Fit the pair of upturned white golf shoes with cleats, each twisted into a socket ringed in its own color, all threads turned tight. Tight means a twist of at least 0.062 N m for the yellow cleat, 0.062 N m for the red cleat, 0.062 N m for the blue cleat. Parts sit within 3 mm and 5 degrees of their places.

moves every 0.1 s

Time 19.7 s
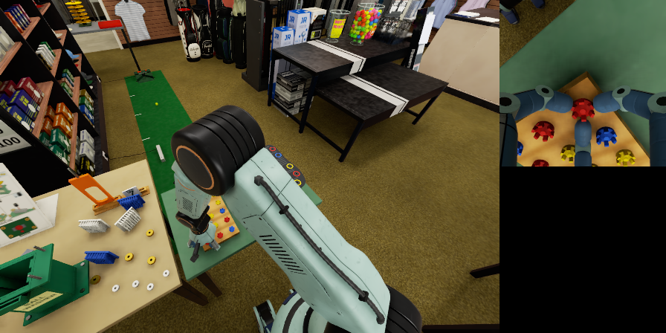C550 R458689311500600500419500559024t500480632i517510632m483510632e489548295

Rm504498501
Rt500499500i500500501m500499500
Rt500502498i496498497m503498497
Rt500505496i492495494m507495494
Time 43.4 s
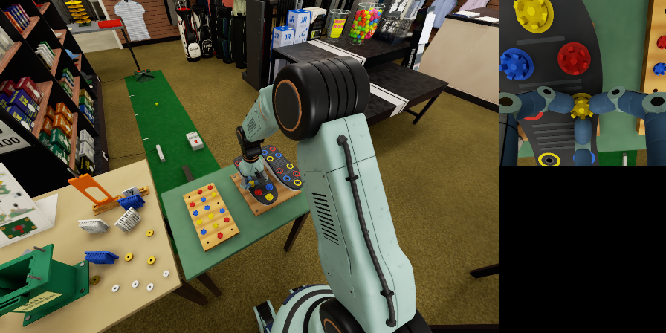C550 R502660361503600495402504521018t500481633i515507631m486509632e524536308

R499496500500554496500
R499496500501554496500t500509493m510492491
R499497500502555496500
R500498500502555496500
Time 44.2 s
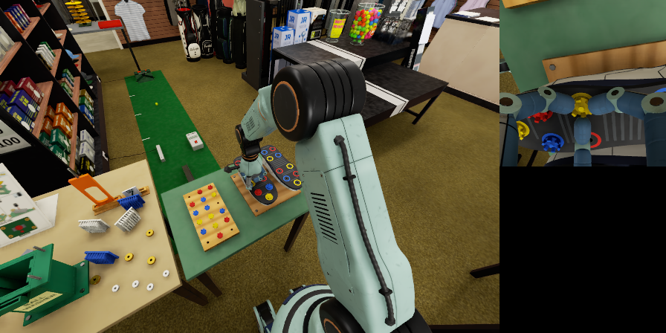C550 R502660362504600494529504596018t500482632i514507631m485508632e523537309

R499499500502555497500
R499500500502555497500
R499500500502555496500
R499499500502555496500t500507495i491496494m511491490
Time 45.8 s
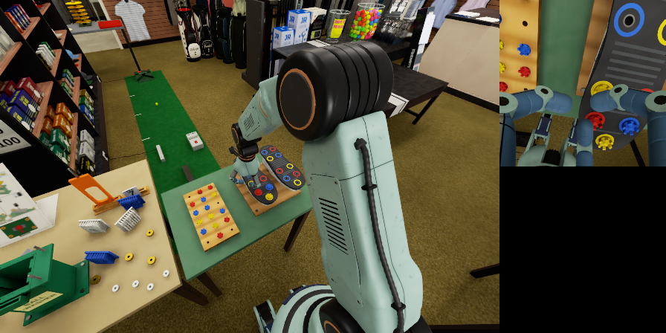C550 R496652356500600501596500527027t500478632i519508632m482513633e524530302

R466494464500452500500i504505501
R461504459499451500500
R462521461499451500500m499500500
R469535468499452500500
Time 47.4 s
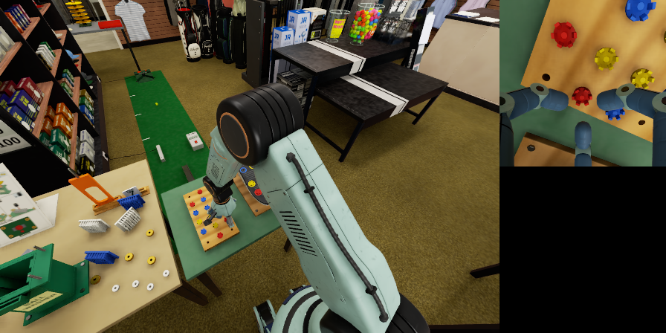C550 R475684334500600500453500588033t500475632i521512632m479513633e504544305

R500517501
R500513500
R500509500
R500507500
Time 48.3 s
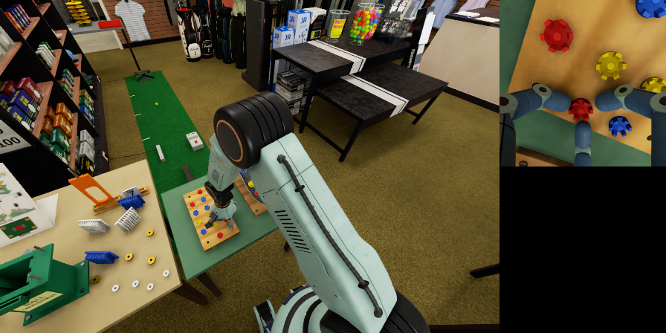C550 R475689335500600500453500588027t500479632i519510632m481511632e501549308

Rt500503500i496498500m504498500
Rt500498501i496498501m503498501
Rm503497501
Rt500500499i499500500m501499500
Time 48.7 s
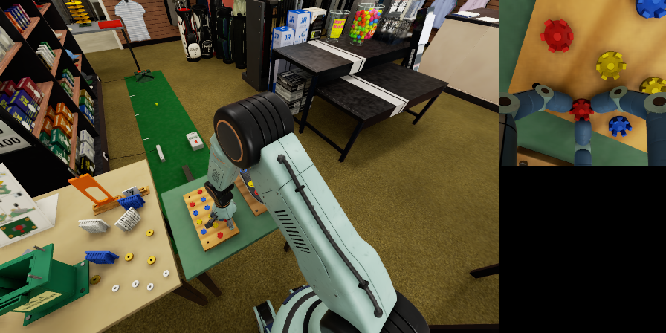C550 R475689335500600500453500588022t500479633i516508633m484509633e501549308

Rt500505498i495498497m505497497
Rt500508496i491496494m509495494
Rt500508496i490495493m510495493
hold
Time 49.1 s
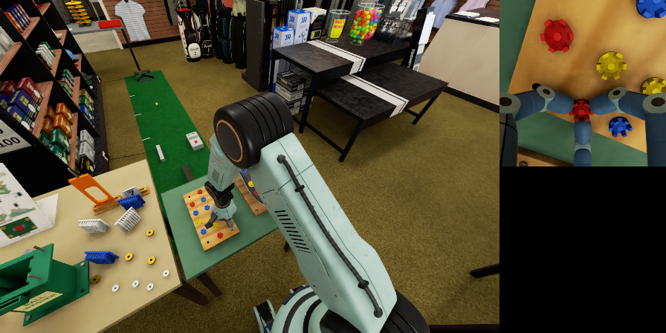C550 R475689335500600500453500588019t500481632i515508631m485508632e501549308

R500497500
R500492500500498500500
R500483500500490500500
R500475501500481500500
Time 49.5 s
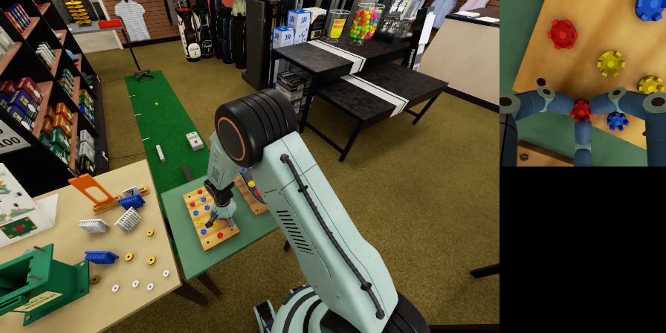C550 R476686334500600500448500585019t500481632i515508631m486509631e503546306

R502464502500476500500
R505456504500476500500
R511449510499476500500
R518449516499476500500
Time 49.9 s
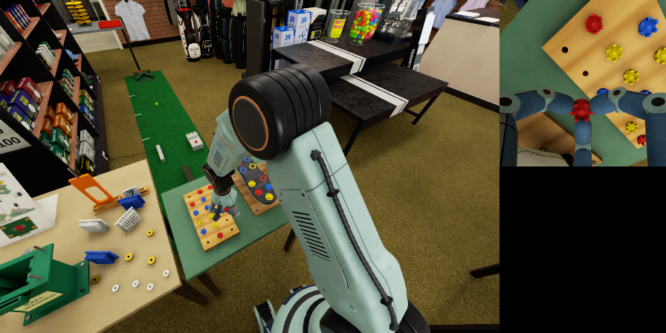C550 R478667337500600500421500561019t500481632i515508631m486509631e511534299

R527455525500476500500
R535466531500477500500
R542477537499476500500
R544487539499476500500
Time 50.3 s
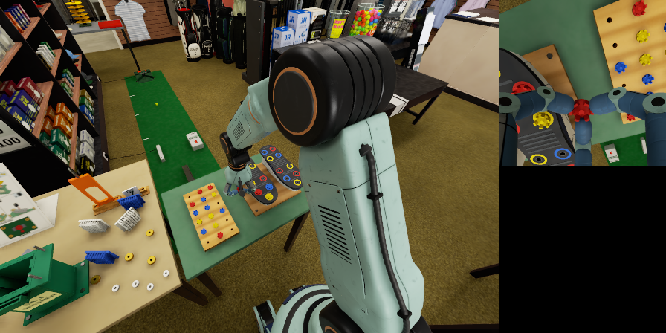C550 R493652350499600500404499529019t500481632i515508631m486509631e523527298

R543495538500476500500
R539501534501476499500
R532505528501476499500
R525507522501475500500
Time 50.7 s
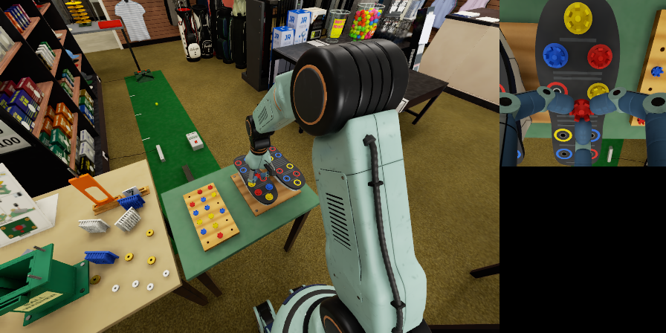C550 R509651364500600500400500494019t500481632i515508631m486509631e530530304

R517507515501476500500
R510505509500478500500
R504503504500487500500
hold
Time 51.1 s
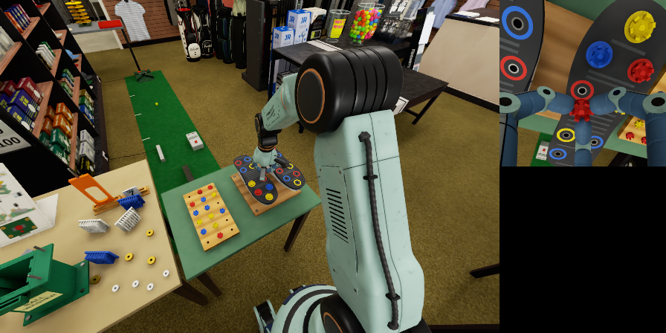C550 R515653369499600500406499465019t500481632i515508631m486509631e531533308

R500500500501499499500
hold
hold
R500508499t500507496i490495494m510494494
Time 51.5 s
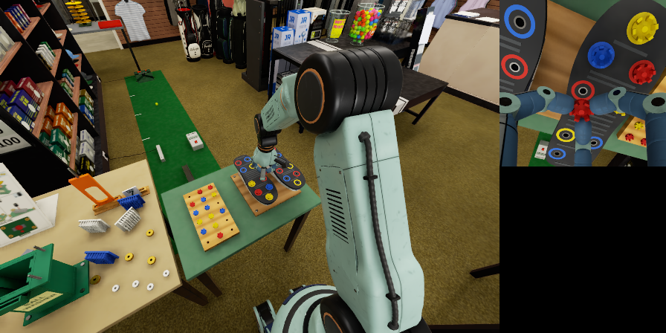C550 R515653369500600500407500464019t500481632i515508631m486509631e531532307

R500515498t500508495i489495493m511493493
R500516499m511493492
R500512500
R500510500
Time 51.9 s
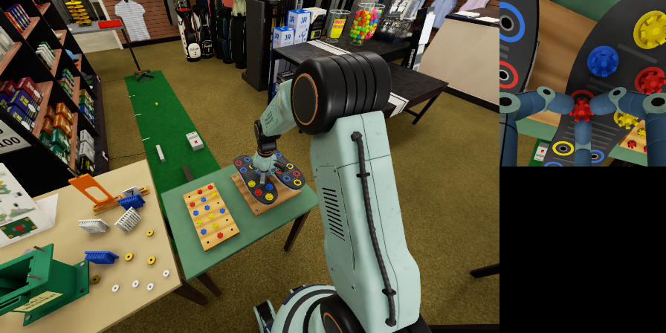C550 R515659369500600500407500464019t500482631i514508631m486509631e530535310

R500508500500502500500
R500504500500508500500
R500500500500516500500
R500497500498527499500
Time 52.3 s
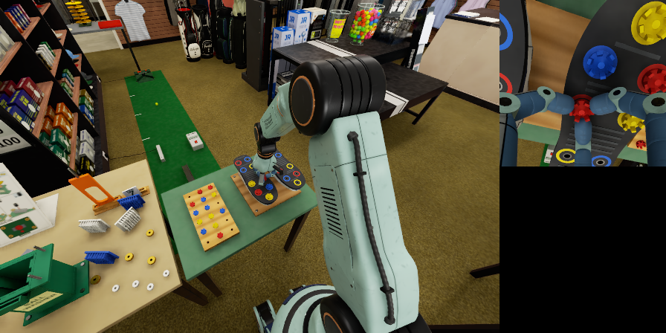C550 R515661369500600500403500476019t500482631i515508631m486509631e530536311

R500494500497536498500
R499494500497545496500
R499495500497552496500
R499495501499554496500
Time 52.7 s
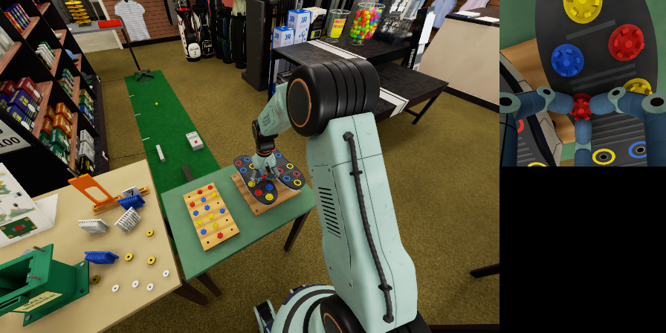C550 R515660368503600494408505540019t500481632i514508632m485509632e530538312

R499496500501554496500
R499496500502554496500i489495492
R500497500502556496500
R500498500502555496500m512492490
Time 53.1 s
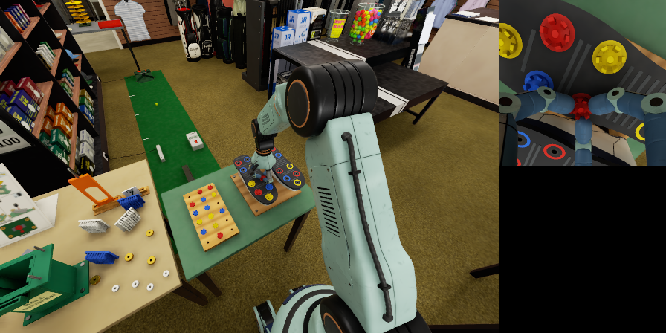C550 R514660369503600494467507594018t500482632i514508632m485509633e529538312

R499498500502555496500
R499498500502555496500
R499498500502555496500
R499498500502555496500
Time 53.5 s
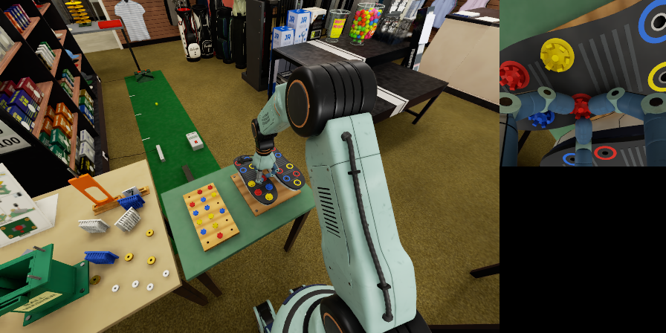C550 R515660369503600494548504588018t500482632i514507632m486510633e529538313

R499499500502554496500
R499499500502555496500
R499499500502554496500
R499499500502555496500i489497493m511490490
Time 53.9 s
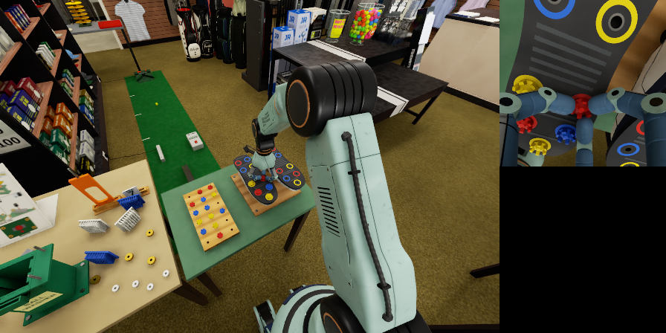C550 R515660369503600494597498526018t500483631i514507632m486511633e529538313

R499499500502552497500
R499499500501532498500
Ri488498492m510485489
hold
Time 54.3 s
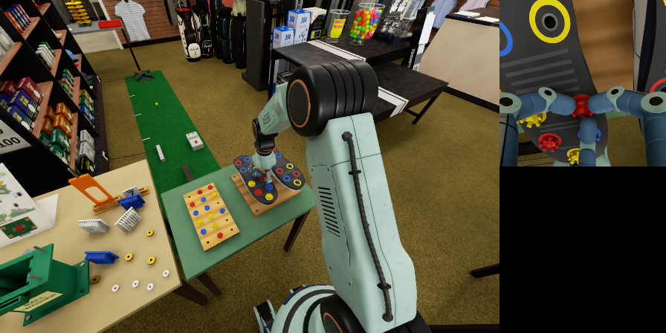C550 R515660369503600494597496476018t500483631i515506632m488514633e530538313

Rt500506496i487499492m509483488
R499499500501500500500t500505497i491498494m509490491
R499497499504500502500t500502499i497500498m502495497
R498494499506498503500t500499500i501500500m499501500
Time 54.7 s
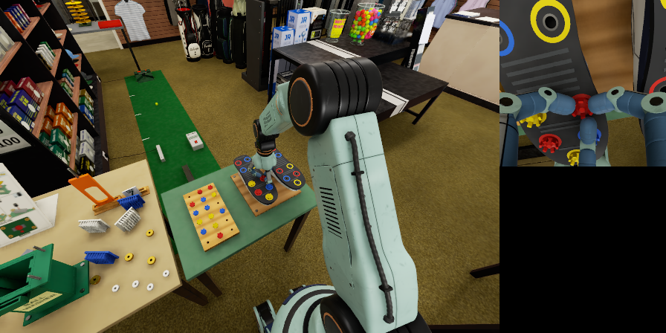C550 R515660369501600498597498476018t500483631i514507632m487514633e530537312

R493486496504489502500t500496500i503501500m497502500
R487481493501476501500t500494500i505502500m496503500
R481482490500463501500t500494501i507505501m493501500
R476484487500454500500m494499500
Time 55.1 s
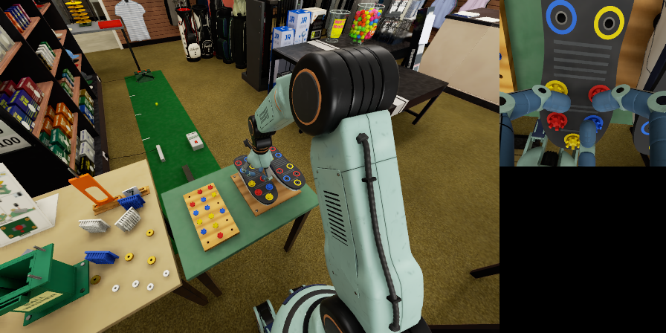C550 R508652366500600500598500518030t500477631i520510632m482516633e529532306

R472489485500450500500m495497500
R470492484500448501500t500499501i501502500
R470496484499448501500t500499501
R470499484499449500500
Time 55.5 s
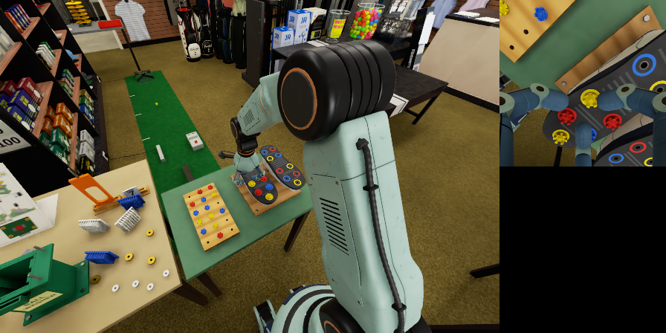C550 R495649359500600500557500582034t500475633i521512632m479513633e525529301

R470502484500448500500
R470505484500448501500
R470508484500448501500
R472512485500449500500
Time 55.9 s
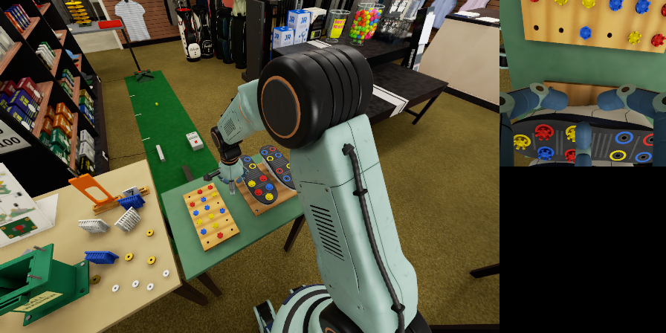C550 R482652352500600501483499598034t500475633i521512632m479513633e518530299

R474516486499449500500
R476520487499448501500
R481525489499448501500
R485529491500449501500
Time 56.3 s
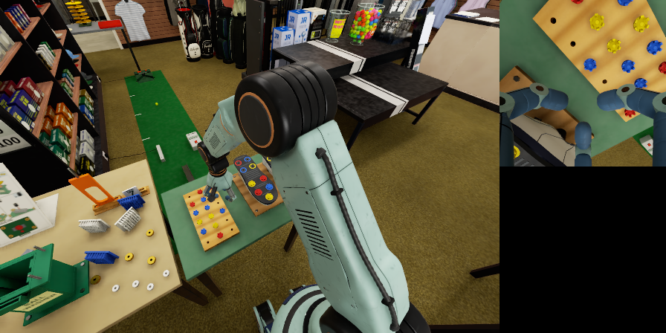C550 R473661346500600500418500558034t500475633i521512632m479513633e511535301

R489532494500448501500
R492534496500448500500
R496533498500450500500
R498530499500454501500
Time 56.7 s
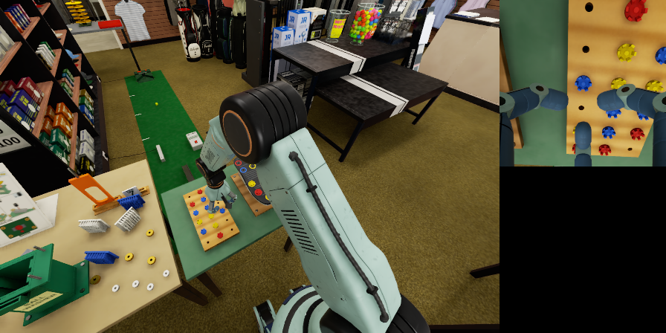C550 R470676345500600500401500485034t500475633i521512632m479513633e505544305

R499523499500463501500
R500515500500474500500
R500507500500486500500
hold
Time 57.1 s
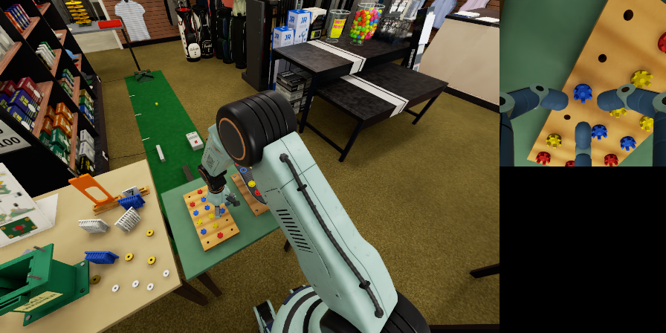C550 R469681345500600500411500454034t500475633i521512632m479513633e503548308

hold
R500508500
R500516499
R500517499
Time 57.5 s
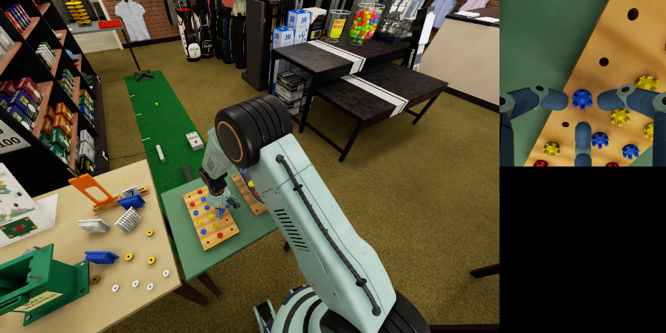C550 R470686345500600500411500454034t500475633i521512632m479513633e502551309

R500513500
R500509500
R500506500
R500503500
